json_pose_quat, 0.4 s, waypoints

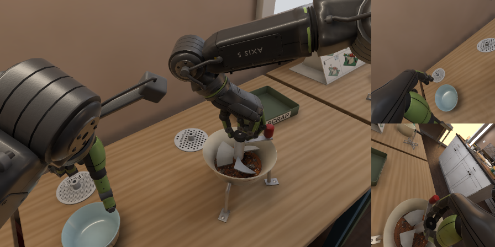R 480 -143 195, 1 0 -100, -57 -82 -1, 20, tips 16 28 124, 24 64 126, 5 63 125, -9 40 62, -21 40 55. L 470 174 281, 0 0 -100, -100 0 0, 96, tips 15 12 123, 23 -106 124, 6 -106 125, -10 -40 66, -21 -39 60. Base. Camera 161 184 590, 67 -39 -62, -55 -83 -7
{"right": {"position": [0.480, -0.143, 0.195], "rotation": [0.003, -0.954, 0.300, -0.004], "gripper": 0.020, "thumb": [0.016, 0.028, 0.124], "index": [0.024, 0.064, 0.126], "middle": [0.005, 0.063, 0.125], "ring": [-0.009, 0.040, 0.062], "little": [-0.021, 0.040, 0.055]}, "left": {"position": [0.470, 0.174, 0.281], "rotation": [0.001, 0.707, -0.707, -0.001], "gripper": 0.096, "thumb": [0.015, 0.012, 0.123], "index": [0.023, -0.106, 0.124], "middle": [0.006, -0.106, 0.125], "ring": [-0.010, -0.040, 0.066], "little": [-0.021, -0.039, 0.060]}, "base": [0.000, 0.000, 0.000]}

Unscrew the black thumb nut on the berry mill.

{"right": {"position": [0.481, -0.142, 0.196], "rotation": [0.001, -1.000, 0.022, -0.007], "gripper": 0.004, "thumb": [0.016, 0.057, 0.113], "index": [0.021, 0.044, 0.118], "middle": [0.006, 0.052, 0.119], "ring": [-0.010, 0.041, 0.058], "little": [-0.021, 0.040, 0.053]}, "left": {"ring": [-0.010, -0.041, 0.066]}}
